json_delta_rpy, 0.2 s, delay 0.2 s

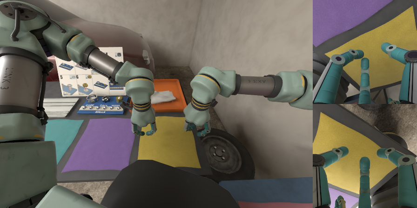R 428 -23 69, 2 1 -100, -94 -34 -3, 47, tips 0 -45 146, 31 18 147, 11 -7 125. L 361 159 68, 1 0 -100, 94 35 1, 29, tips 0 45 146, 10 -5 146, -10 -6 147. Base. Head 18 42. Camera 105 26 483, 70 23 -67, 31 -95 0

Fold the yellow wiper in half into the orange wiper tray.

{"right": {"position": {"x": -0.9, "y": -0.6, "z": 0.3}, "grip": 0.32}, "left": {"position": {"x": -0.1, "y": -0.4, "z": 0.6}}}
